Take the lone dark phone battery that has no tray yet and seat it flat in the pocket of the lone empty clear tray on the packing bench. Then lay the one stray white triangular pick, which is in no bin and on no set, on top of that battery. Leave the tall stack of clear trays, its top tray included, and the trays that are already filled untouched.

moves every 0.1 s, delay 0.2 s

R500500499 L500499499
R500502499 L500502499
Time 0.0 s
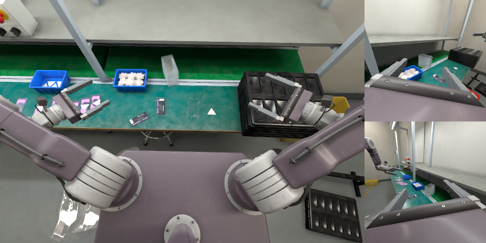C564 R567629341417507556552473581110e603566291 L418650354572514568566516427110e394583295

R500508500e500509500 L500509500e500509500
R501517500e500518500 L500517500e500518500
R500524500e501524500 L501523500e500524500
R500525499e502525501 L501525499e499525500
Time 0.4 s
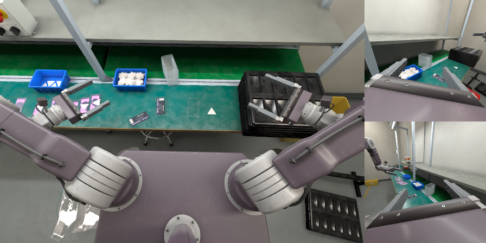C564 R567630341417507556552473581110e603565291 L418651355572515568566516427110e394583295

R500522499e501523501 L500523499e499523500
R501521499e500521500 L500520499e500521500
R500519500e499520500 L500518499e501519500
R500514500e497516499 L500513500e502515499
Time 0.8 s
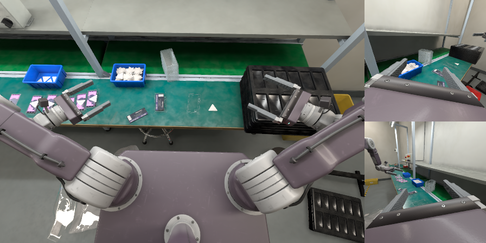C564 R567631341417507556552473581110e603566291 L418652354572514568566516427110e394584295

L500506500
hold
L500499499
hold
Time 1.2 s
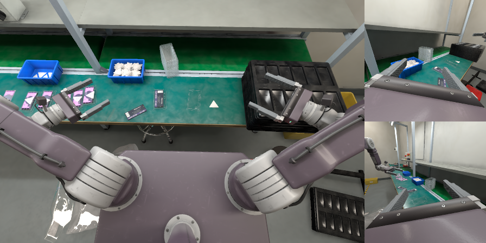C564 R567629341417507556552473581110e602566291 L418650354572514568566516427110e394583295

hold
L508506499496501504490
L517512497491502509481
L523516496488502512500
R501500499 L525518495486502513471
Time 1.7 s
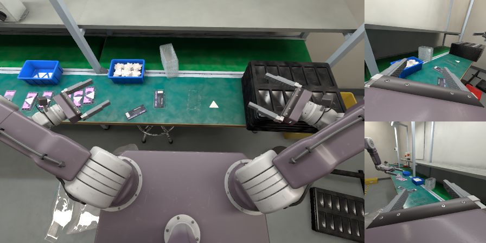C564 R567629341417507556552473581110e603566291 L420651354572517567565516426110e395582296

L525518495485502513500
L524518495485503513491
L524519495485503513500
L523520495485503514490
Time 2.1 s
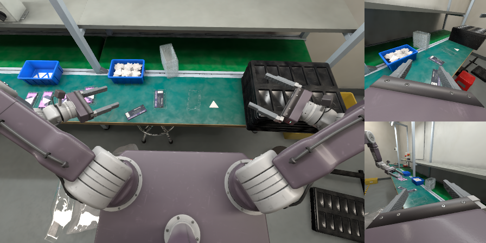C564 R567629341417507556552473581110e602566291 L430659353568542560561512422081e402571299

L522521495486503514500
L521522495486503513500
L518522495486502512500
L514522496488502511500
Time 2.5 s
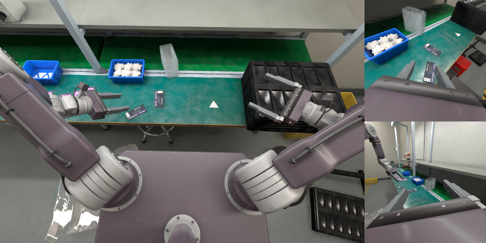C564 R567629341417507556552473581110e602566291 L440667351560566545556506417062e414562305

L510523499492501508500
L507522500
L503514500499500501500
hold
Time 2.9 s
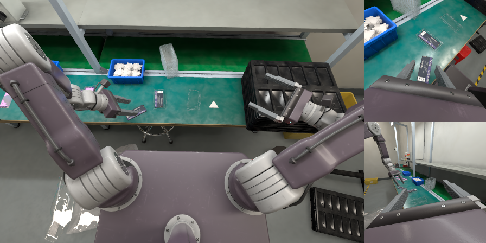C564 R567630341417507556552473581110e602566291 L446677350549581531553500415062e423562312

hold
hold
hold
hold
